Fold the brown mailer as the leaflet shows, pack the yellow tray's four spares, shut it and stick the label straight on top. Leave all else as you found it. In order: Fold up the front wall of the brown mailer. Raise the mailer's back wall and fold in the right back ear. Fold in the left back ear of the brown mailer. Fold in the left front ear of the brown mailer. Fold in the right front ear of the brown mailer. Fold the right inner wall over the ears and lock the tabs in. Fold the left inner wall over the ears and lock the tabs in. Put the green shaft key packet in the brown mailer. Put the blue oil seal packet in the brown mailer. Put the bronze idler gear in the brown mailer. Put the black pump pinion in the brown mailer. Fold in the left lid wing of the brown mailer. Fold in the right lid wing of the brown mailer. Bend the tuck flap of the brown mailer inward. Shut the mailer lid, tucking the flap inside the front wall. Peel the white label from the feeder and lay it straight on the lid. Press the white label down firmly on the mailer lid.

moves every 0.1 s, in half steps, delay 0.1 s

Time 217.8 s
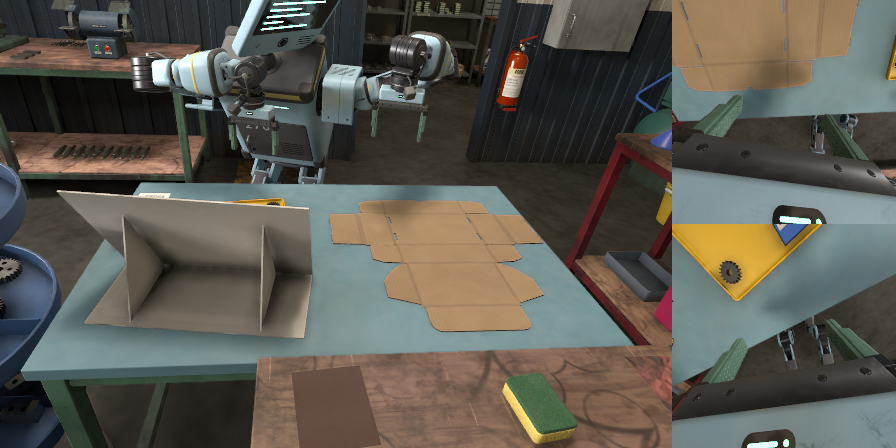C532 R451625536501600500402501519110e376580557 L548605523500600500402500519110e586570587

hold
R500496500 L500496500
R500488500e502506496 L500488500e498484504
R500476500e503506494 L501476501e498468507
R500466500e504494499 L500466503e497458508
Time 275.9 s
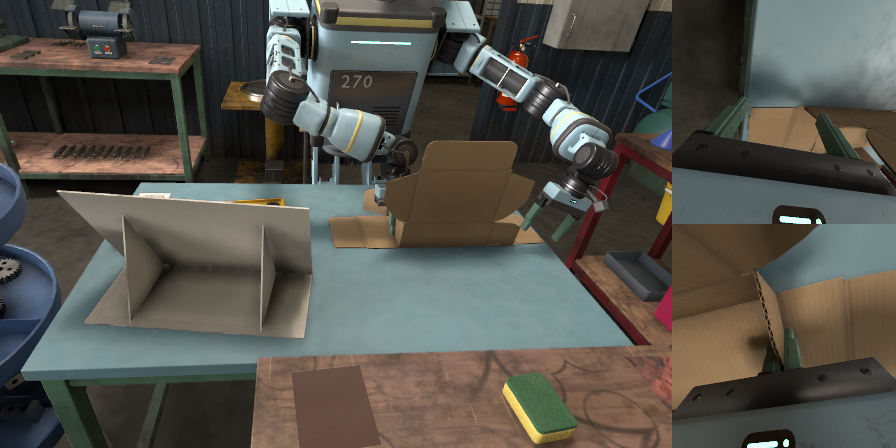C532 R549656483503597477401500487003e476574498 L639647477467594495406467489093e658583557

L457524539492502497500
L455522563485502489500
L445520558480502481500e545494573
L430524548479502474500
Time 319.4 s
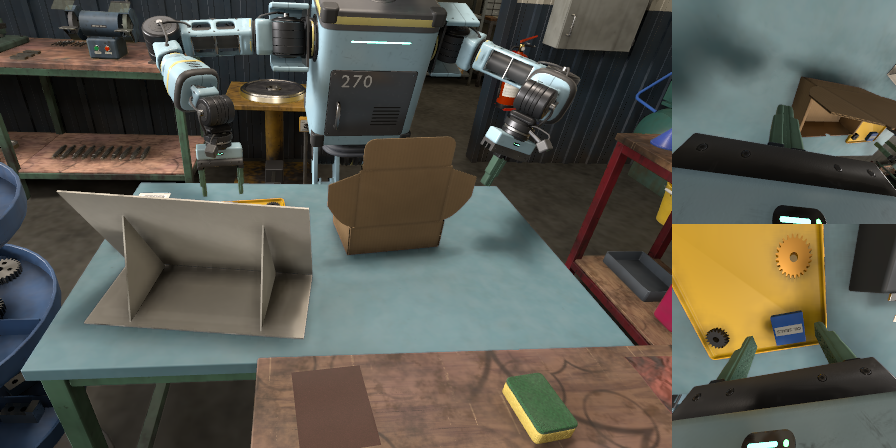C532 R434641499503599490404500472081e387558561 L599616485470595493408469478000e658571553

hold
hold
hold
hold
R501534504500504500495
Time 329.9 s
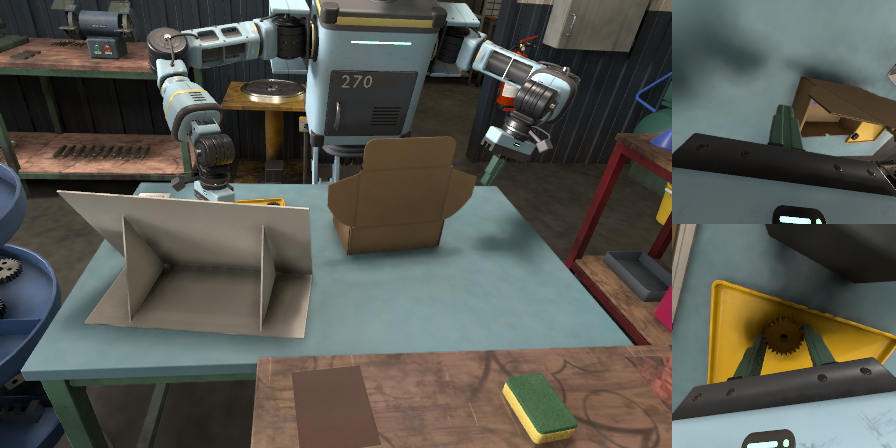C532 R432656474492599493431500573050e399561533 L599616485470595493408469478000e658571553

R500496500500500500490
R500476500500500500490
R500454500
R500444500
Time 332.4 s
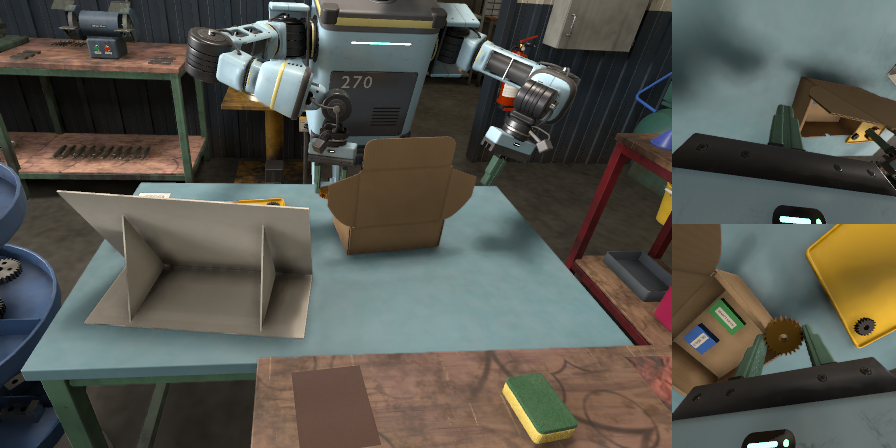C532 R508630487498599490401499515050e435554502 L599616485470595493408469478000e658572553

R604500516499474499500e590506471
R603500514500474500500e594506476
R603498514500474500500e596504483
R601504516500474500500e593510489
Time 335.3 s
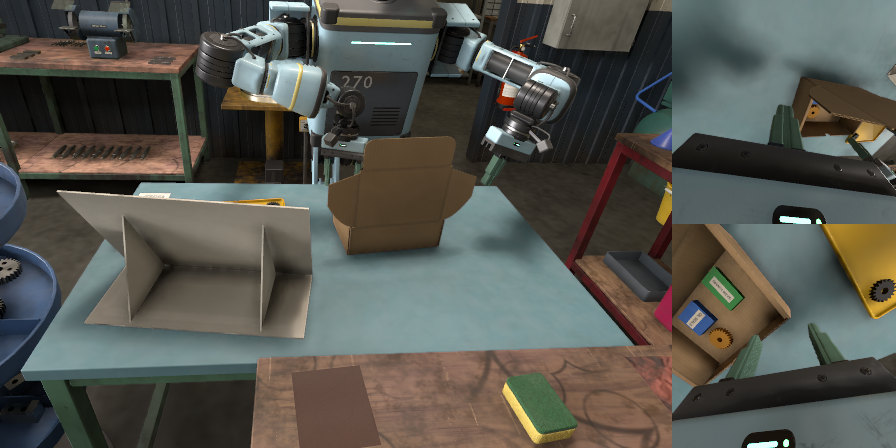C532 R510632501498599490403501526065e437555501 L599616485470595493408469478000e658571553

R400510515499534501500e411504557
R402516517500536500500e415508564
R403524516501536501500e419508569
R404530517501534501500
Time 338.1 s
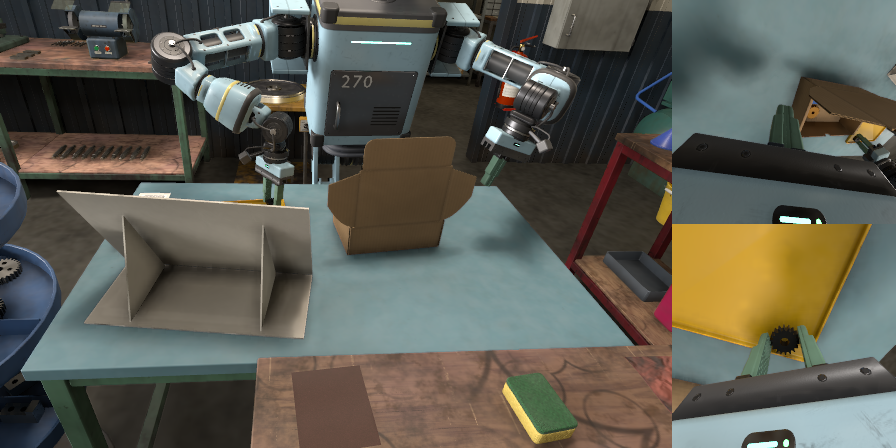C532 R465651507493599493431500573038e402562529 L599616485470595493408469478000e658571553

R500468500
hold
hold
R500500500
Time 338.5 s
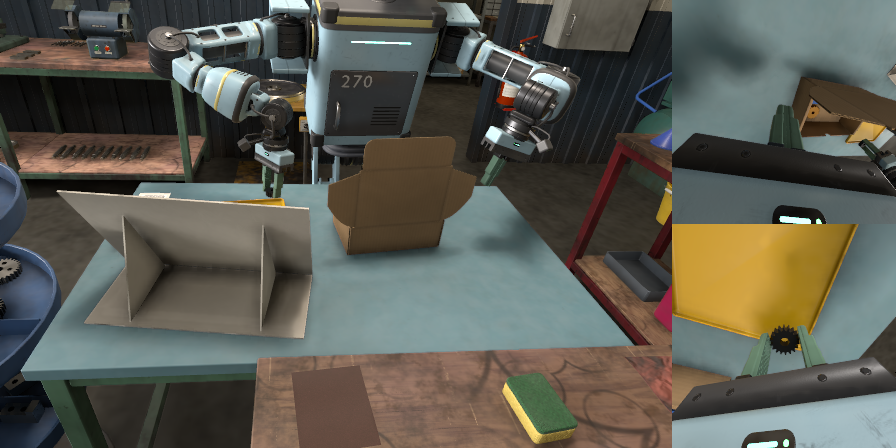C532 R465644507493599493431500573038e400560531 L599616485470595493408469478000e658571553

R503494500500498500500
R520468495500484500500
R540444488500470500500e521476470
R555442483500464500500
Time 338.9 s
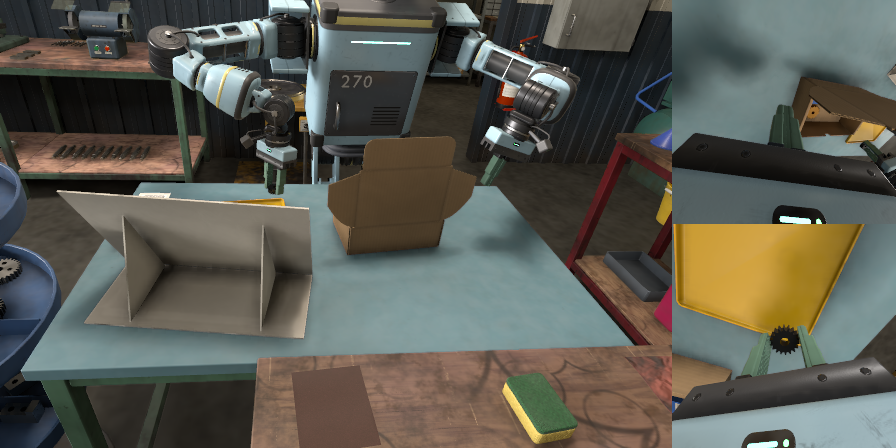C532 R468639506493599492426500567038e401559531 L598616485470595493408469478000e658571553

R562452479500464500500
R569470478501464501500
R579486477500462500500
R585496474500462500500e572492434
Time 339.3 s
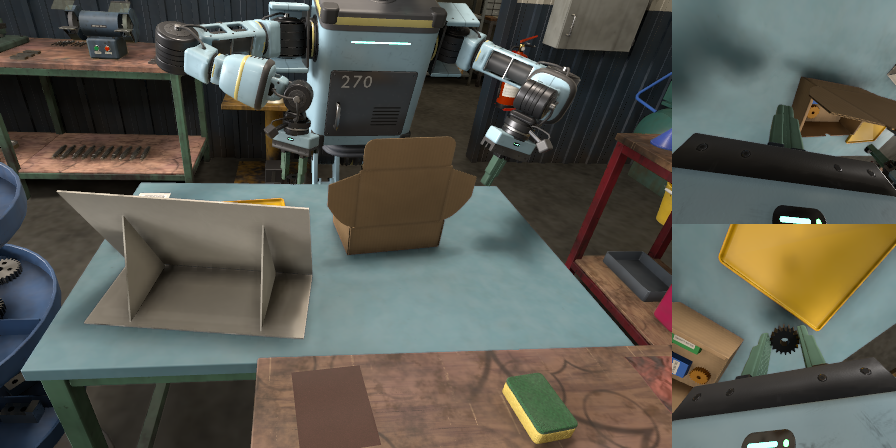C532 R482630502495599491410500544038e409554520 L598616485470595493408469478000e658571553

R586500473500464500500e576492438
R586500473499464499500e576496447
R586500475500464500500e576500452
R586500475500464500500e578500458
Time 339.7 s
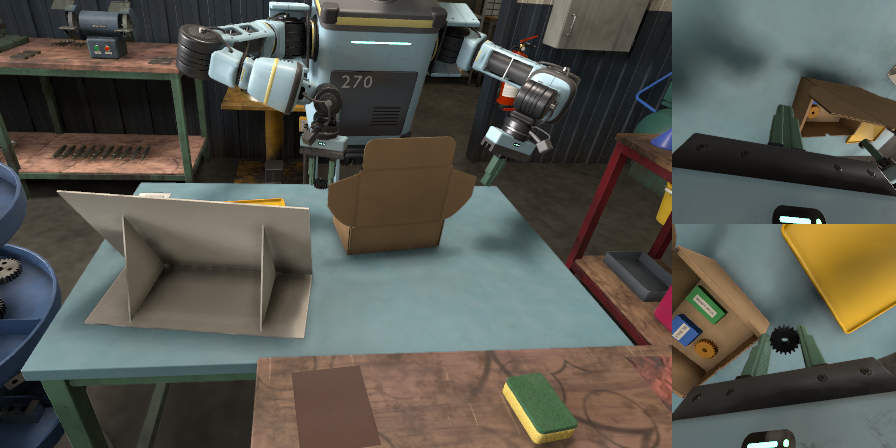C532 R501630497498599490402500518038e426553507 L599616485470595493408469478000e658571553

R586500475500464500500e578500464
R583502475500464497500e573502471
R580508475500464497500
R566528480500472500500
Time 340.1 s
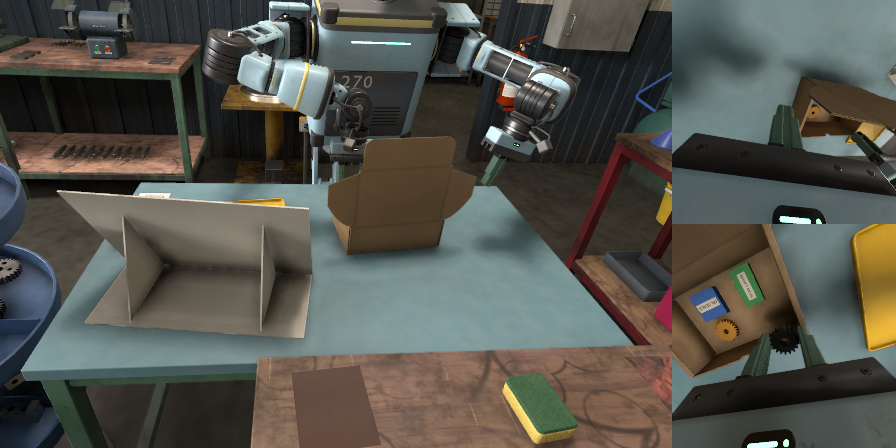C532 R520630492501599490401500490038e444553499 L599617485470595493408469478000e658572553

R552552485500480500500
R527578491500488500500
R509592498e523552501
R500588500e515548502
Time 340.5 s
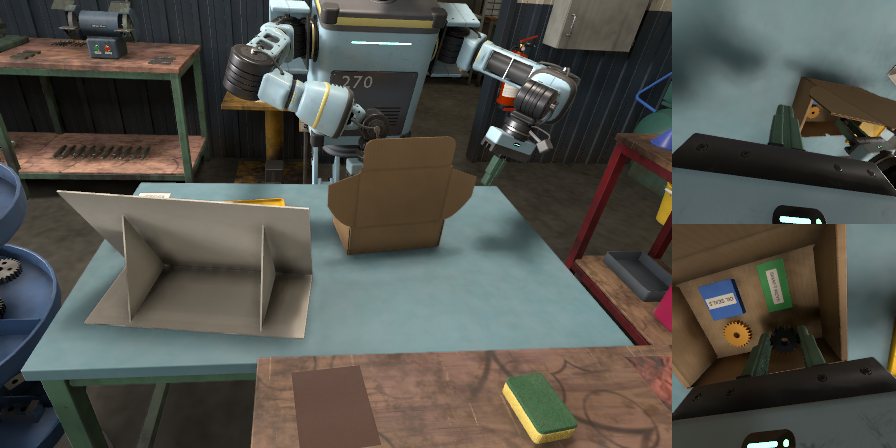C532 R530644489502600490403500476038e455560496 L599616485470595493408469478000e658572553

R499570501499502499515e511538503
R499542501
hold
hold
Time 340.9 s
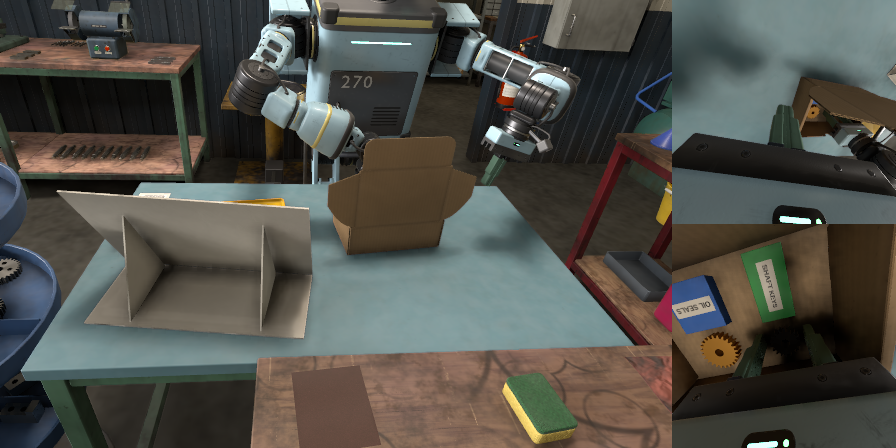C532 R530656489502599490403500477052e458569497 L599616485470595493408469478000e658571553

R499500501
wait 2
R500458500
R499416499
R494398500e479438498
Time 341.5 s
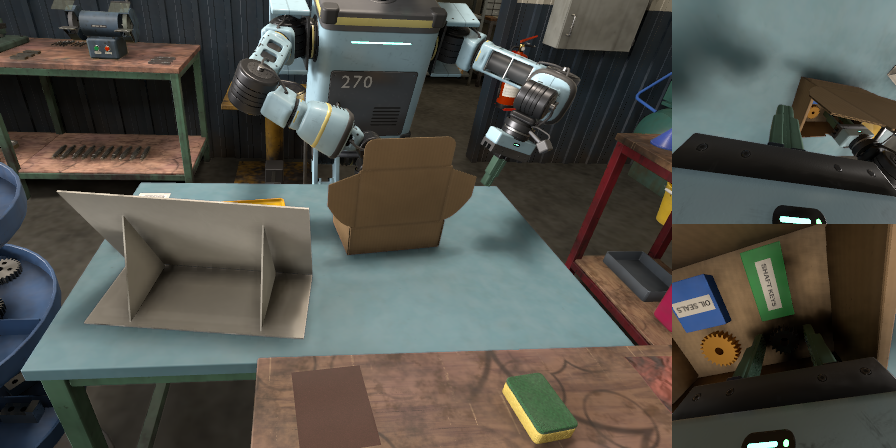C532 R530653490502599490403500477053e457567497 L599617485470595493408469478000e658572553

R484406504499500501481e473440500
R460432501486500499500e450454511
R435464500473500495500e424472521
R425492498468500491500e417492527
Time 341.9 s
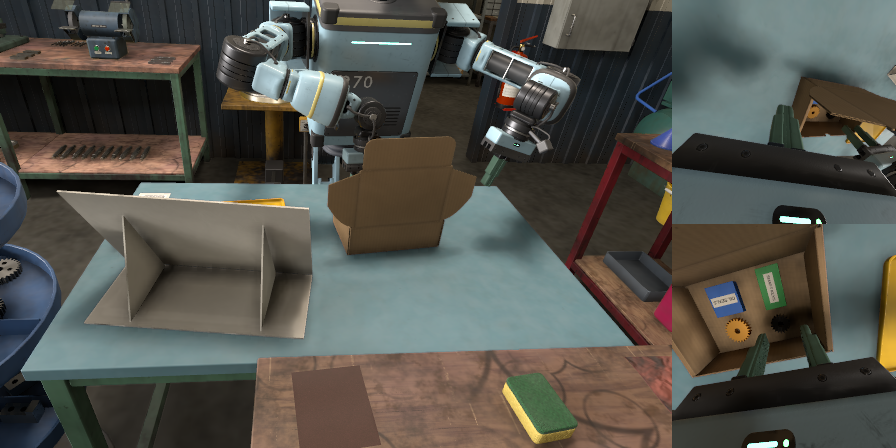C532 R525633490503599485403499477038e450555497 L599617485470595493408469478000e658571553

R429518497469500493500e425514528
R460550485476500495500e462534518
R490580477483500496486e498552504
R504596480489500497500e517562498
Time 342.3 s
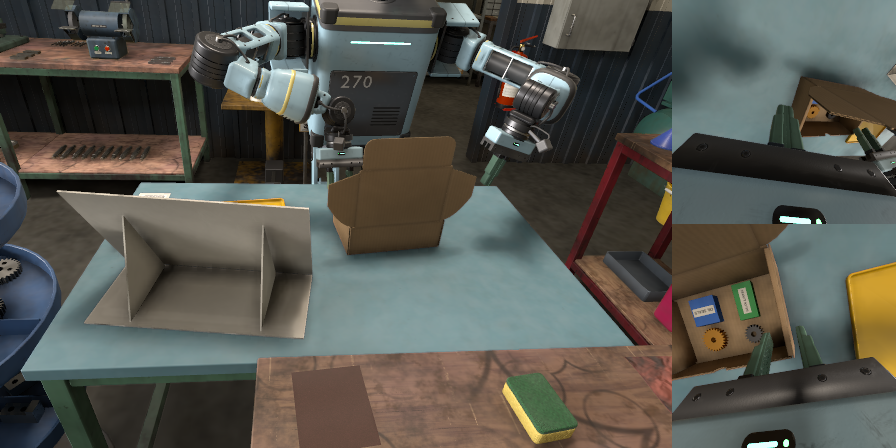C532 R512637488509593464403500477034e435557502 L598616485470595493408469478000e658571553

R505596487493500498500e518562499 L500504494
R502566493e514542501 L501502466
R499534499500500500480 L501508439
R499518501 L482514435
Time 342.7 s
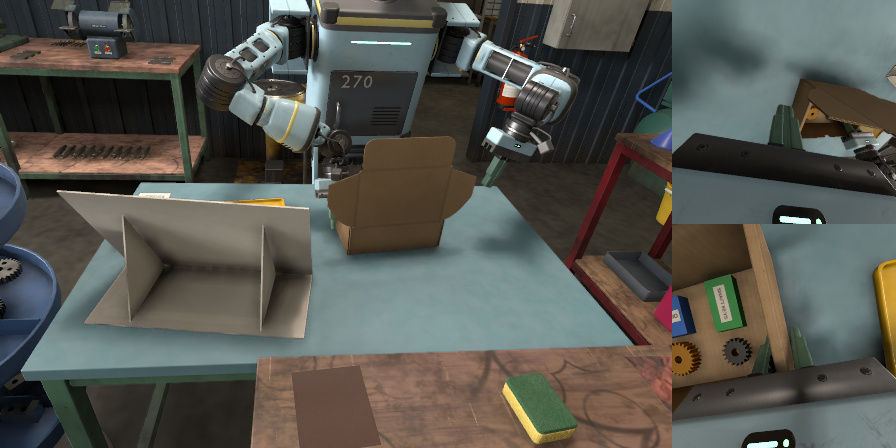C532 R512655484510591459403500477020e439569502 L599617482470595493408469478000e657571551

L460514444
R500518500500500500500 L439508463
L433504489
L458500528
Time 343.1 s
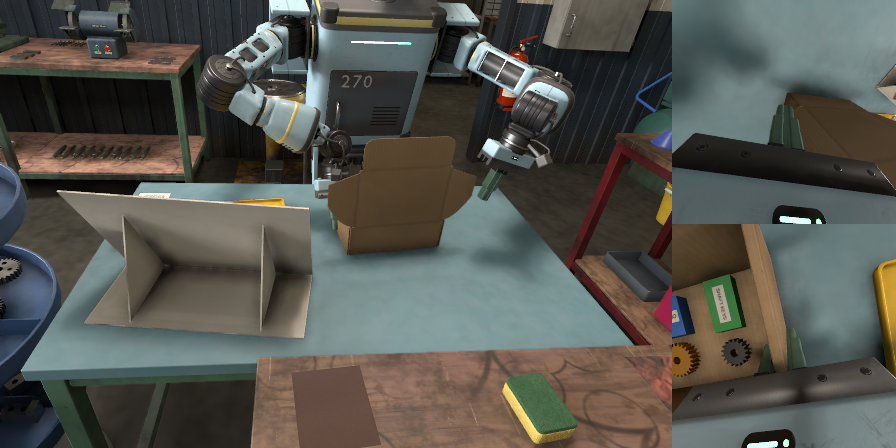C532 R512655484510591459403500477009e439569502 L593619471470595493408469478000e647573541

L486500562497500500500e537500531
L492504575493500498500
L480510573487500495500
L461510558482500492500
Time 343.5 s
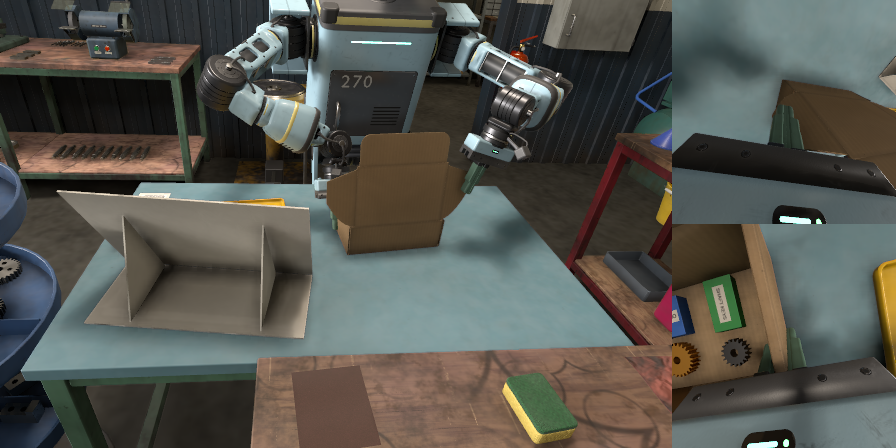C532 R512655484510591459403500476009e439569502 L585619481471595490407469479000e651574545

L447504540479500486500
L438498519480498478500
R497518500 L435492500481496471500
L438488483483494470500
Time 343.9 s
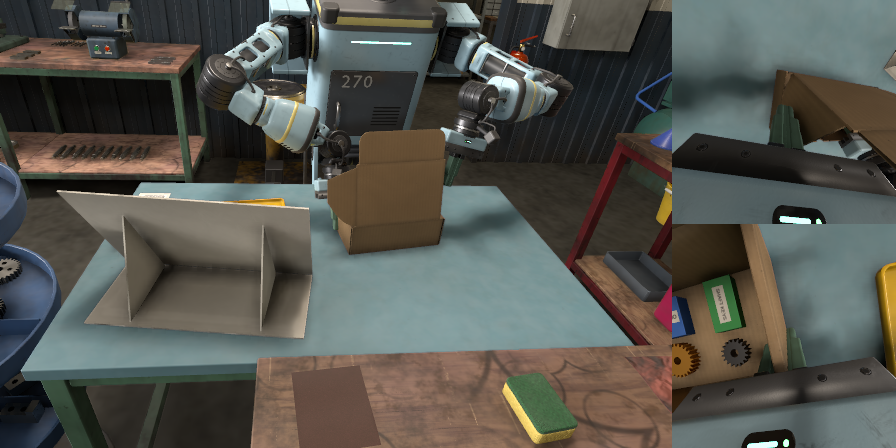C532 R512655485511591459403500474009e438569502 L575621490481595476404477482000e650575545

L443486468483492470500
L447488451481492474500
L453492437484494479500e421480453
L468498424489496488500e439484466
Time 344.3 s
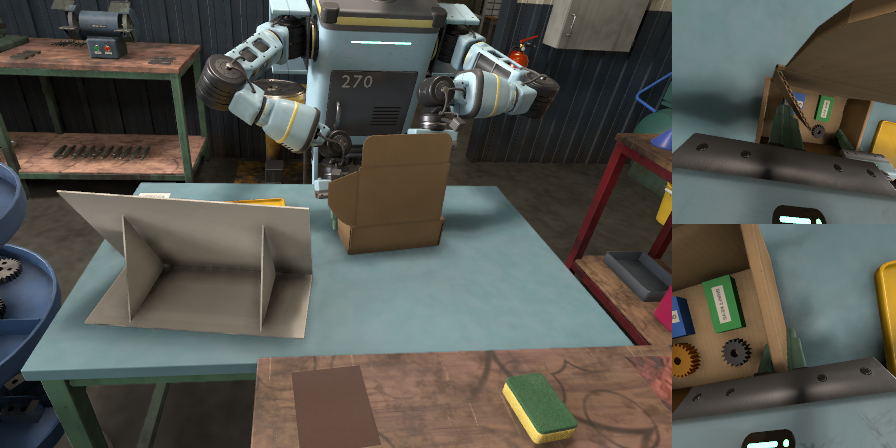C532 R512655484510591459403500476009e439569502 L564619486502594465402494479000e633573531

L482504421e457492480
L492506450
L498500480
hold
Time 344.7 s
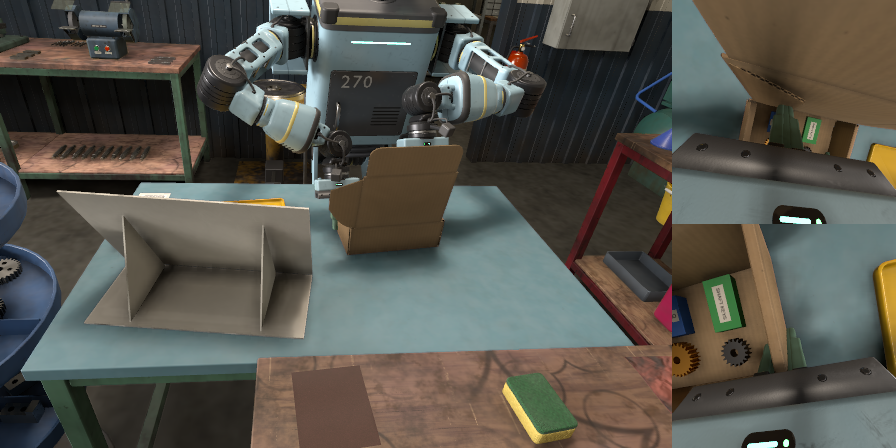C532 R512655484510591459403500477009e439569502 L559619471510591459403500476000e623570526

hold
hold
L500500500
L505500520501500501500
L512498543504500502500
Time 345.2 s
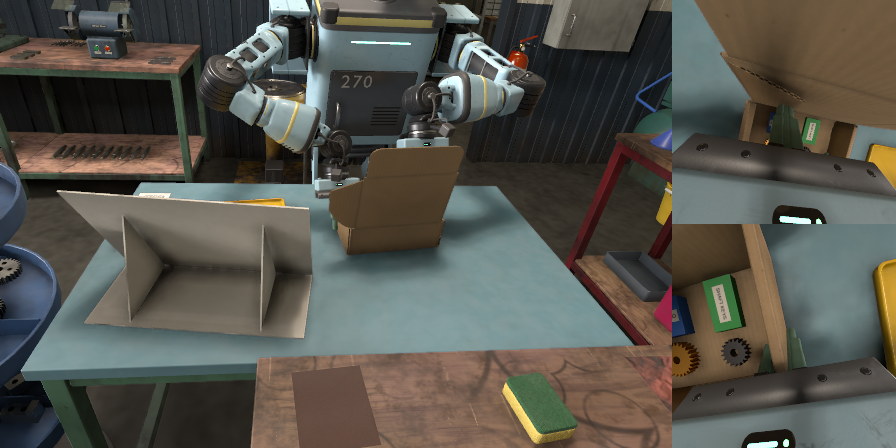C532 R512655484509591459403500477009e439569502 L558619470510591459403500477000e623570526

L517498555
L513500559504500499500
L497506571e515506508
L483516586500500500534e505512506
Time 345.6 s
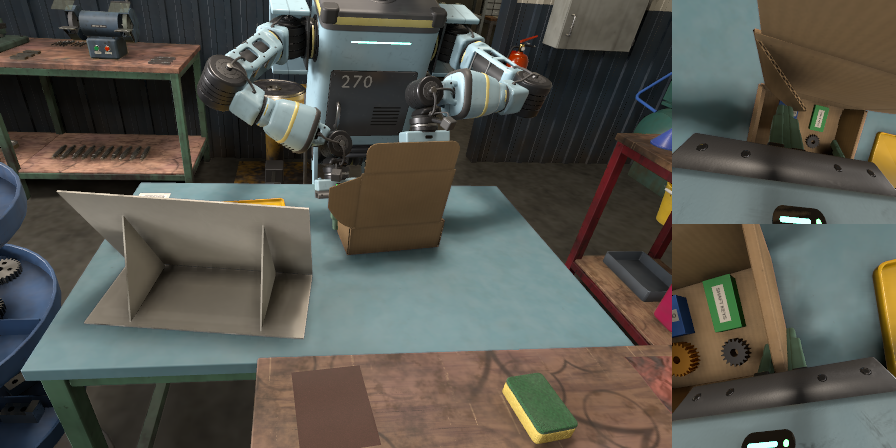C532 R512655484510591459403500477009e439569502 L561618482509592461403500477000e629572528

L495530589500500500500e511522512
L516544577506500500500
L536564551508500500500
L546578526507500502500
